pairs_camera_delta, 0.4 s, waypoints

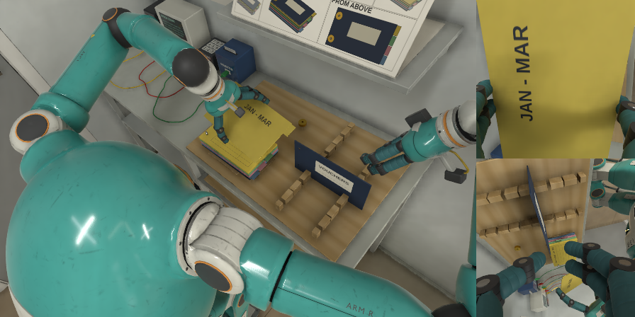R 268 -4 590, -33 25 91, -76 50 -41, 20, tips 0 -19 145, 12 17 146, -12 18 146. L 13 -103 789, 45 32 84, -68 73 9, 126, tips 0 71 146, 12 -73 146, -12 -72 146. Base. Camera 786, -16 -57 -81

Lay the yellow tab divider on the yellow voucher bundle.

R: position x=+12 y=+25 z=+74 rotation rx=+4.0 ry=+4.4 rz=-9.1 grip=-1 thumb thumb_x=+0 thumb_y=+0 thumb_z=+0 index index_x=+0 index_y=+0 index_z=+0 middle middle_x=+0 middle_y=+0 middle_z=+0 | L: position x=-26 y=+19 z=+116 rotation rx=-10.4 ry=-13.7 rz=+3.5 grip=-15 thumb thumb_x=+0 thumb_y=-9 thumb_z=+3 index index_x=+0 index_y=+6 index_z=+2 middle middle_x=+0 middle_y=+8 middle_z=+2
